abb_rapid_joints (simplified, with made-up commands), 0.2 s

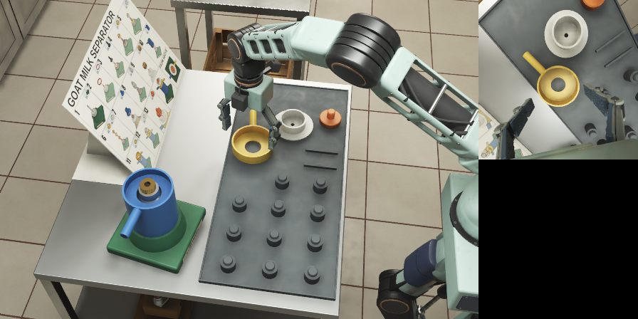R joints 3 50 -35 87 33 54 63, 535 -244 932, -1 0 -100, -93 37 1, 115. Torso joints 413. Base. Camera 391 712 2028, 11 -62 -78, -99 -16 -2
MoveAbsJ [2.9,50.4,-35.2,86.7,33.2,54.2,63.3], v10, fine, tool0;
g_MoveTo 114.9;
Set_torso [413.3];
Set_base [0.0,0.0,0.0];

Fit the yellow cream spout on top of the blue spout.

MoveAbsJ [3.8,50.4,-35.1,87.3,32.9,53.2,61.6], v80, fine, tool0;
Set_base [-0.2,-0.1,0.0];
